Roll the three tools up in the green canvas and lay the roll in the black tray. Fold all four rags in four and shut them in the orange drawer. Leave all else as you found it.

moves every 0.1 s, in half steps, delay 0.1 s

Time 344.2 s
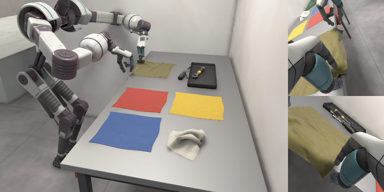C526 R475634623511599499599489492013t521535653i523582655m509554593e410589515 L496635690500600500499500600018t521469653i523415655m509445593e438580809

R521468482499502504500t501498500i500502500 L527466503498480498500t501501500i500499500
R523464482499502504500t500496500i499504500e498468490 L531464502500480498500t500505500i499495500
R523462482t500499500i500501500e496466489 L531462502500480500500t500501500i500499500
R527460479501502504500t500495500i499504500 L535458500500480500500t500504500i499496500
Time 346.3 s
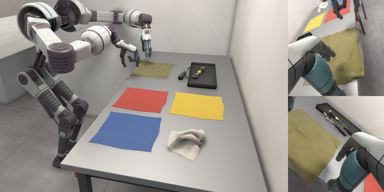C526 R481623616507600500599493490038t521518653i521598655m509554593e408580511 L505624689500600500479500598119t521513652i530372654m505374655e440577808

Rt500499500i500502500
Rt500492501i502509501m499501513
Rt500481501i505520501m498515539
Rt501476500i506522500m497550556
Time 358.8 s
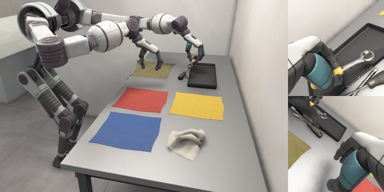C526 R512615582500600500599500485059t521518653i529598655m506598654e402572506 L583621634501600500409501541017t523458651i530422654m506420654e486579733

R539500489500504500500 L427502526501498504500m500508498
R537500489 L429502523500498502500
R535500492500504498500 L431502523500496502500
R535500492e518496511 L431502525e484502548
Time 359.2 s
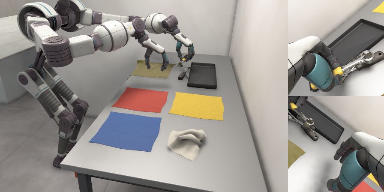C526 R520615579499600500599501483059t521518653i529598655m506598654e407572509 L568621639501600499408501539017t523458651i530422654m506420654e482581747

R535500492500504498500e518494511 L435500524e484498546
R533498492 L437500524501498504500e484500544
R531500494500504500500 L439502521e484504537
R531500492 L441502521498498502500e484502537
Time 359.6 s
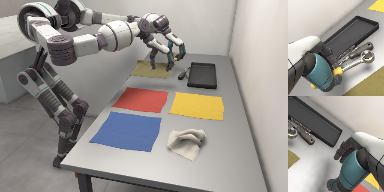C526 R527615578500600500598500481059t521518653i529598655m506598654e411572512 L554621644501600500407501538017t523458651i530422654m506420654e479582757

R531500494500504498500 L444502518498498502500
R528498495 L447504520500496502500
R528498495500504498500 L448502518
R525500493 L452502517500498502500
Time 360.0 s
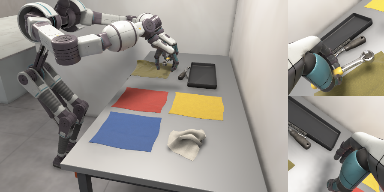C526 R534615577500600500598500478059t521518653i529598655m506598654e415572514 L542622647501600499407501536017t523458651i530422654m506420654e475583764

R524500496498504500500 L456502516498498502500
R522500496 L458504516500498502500e488498523
R522500498500502500500 L460504513500498502500e489496520
R520500498500504500500 L464502513e491496516
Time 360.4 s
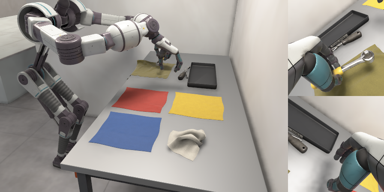C526 R539615576499600500597501476059t521518653i529598655m506598654e418572517 L533623651500600500406501534017t523458651i530422654m506420654e472584770

R516500499 L466504512500496502500
R514500499500504498500 L470502512
R514500499 L473502509498498500500
R513500504500502500500 L477502508498498500500
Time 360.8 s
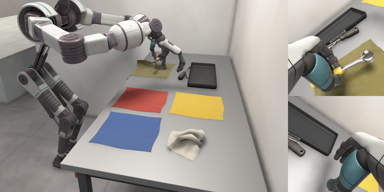C526 R543615575499600500596501473059t521518653i529598655m506598654e421572519 L526624653500600500405500532017t523458651i530422654m506420654e470584773

R511500506500502500500 L479504508
R512502512500504500500 L481508508500498502500
R513502516 L483510507
R516504521500502500500e519494517 L483514505
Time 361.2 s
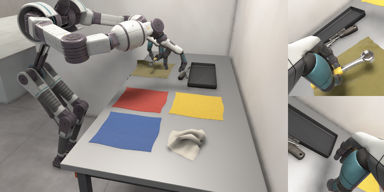C526 R545615576499600500596501472059t521518653i529598655m506598654e423572521 L521625655500600499405500531017t523458651i530422654m506420654e469584775

R517504525500504498500 L485518507
R518504529 L485522507
R516504534500502500500 L487526506500498500500i499521492m500507498
R519504535500502500500 L487528504e493506507
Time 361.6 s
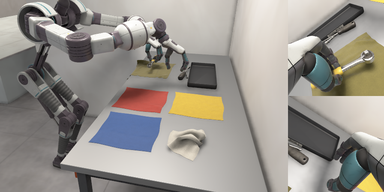C526 R549616581500600500595500469059t521518653i529598655m506598654e427572525 L518628656500600500405500531017t523458651i530422654m506420654e467586777

R519506537500504500500 L489528504
R519508539 L489524504
R518508541498502500500 L489524504
R518506541498502500500 L492520503
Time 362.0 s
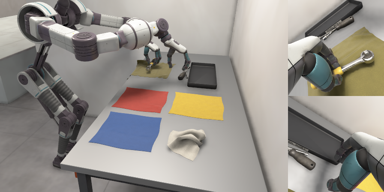C526 R553617589500600500595501468059t521518653i529598655m506598654e433573531 L516635657500600500405500530017t523458651i530422654m506420654e466588778

R518506541500504498500e526496530 L494518501
R517508540 L496512501498498500500
R517508540500502500500 L496508501
R515506538500502500500 Lt502472489i499522493m500512496
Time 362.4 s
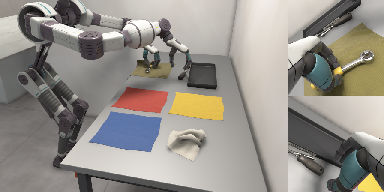C526 R557618598500600500594500466059t521518653i529598655m506598654e438573538 L514639658500600500404500529017t523458651i530422654m506420654e465590779

R513506538500502500500 Lt502473490i499521493
R512508534500504500500 Lt502475491i500519494m500511496
R512508532 L500500500500500500500t502476492i500518494m501510497
R511508528 Lt501483495i500513496m501507498
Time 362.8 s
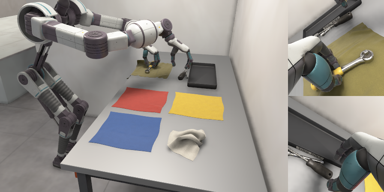C526 R559620605499600500593501464059t521518653i529598655m506598654e443574544 L514639658500600499404500529017t523459652i529422654m505421654e464591779

R509508525500502498500 Lt499495499i500504499m500502499
R506508519500504498500 Lt498507501i500495500m500495500
R505506515 Lt498504501i500497500m500499500
R504506511500502500500 Lt498508501i500494500m500496500
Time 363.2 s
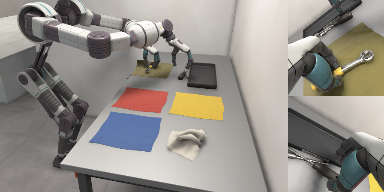C526 R561622611500600500593500462059t521518653i529598655m506598654e445575549 L514639658500600500404500529021t523462653i530421654m506420654e464591779

R503506508e505494507 Lt500503500i500498500m500499500
R503506506 L500498502t500505500i500496500m500495500
R503504506 L501494504500502500500t500501500i500499500m500499500
R501508508 L503488508t500504500i500496500m500496500
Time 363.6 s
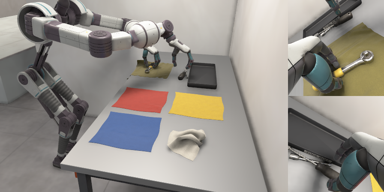C526 R562623612500600500592500461059t521518653i529598655m506598654e447574551 L514639658500600500404500529031t521468653i530416654m506416654e464590779

R501508508 L504482509t500501500i500499500m500499500
R501508508 L504474513500502500500t500504500i500496500m500496500
R501508506 L505470515t500501500i500499500m500499500
R501506504 L508466519t500505500i500496500m500496500e497474515
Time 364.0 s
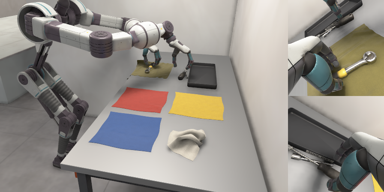C526 R563624614500600500592500461059t521518653i529598655m506598654e447575552 L515635660500600500405500530037t521471653i530413654m506413654e464589781

R501506504 L508462519t501501500i500499500m500499500
R501506504 L508458523500502500500t501504500i500496500m500496500
R501506504 L508456523t500501500i500499500m500499500
R500506502 L509454525500502500500t500504500i500497500m500497500
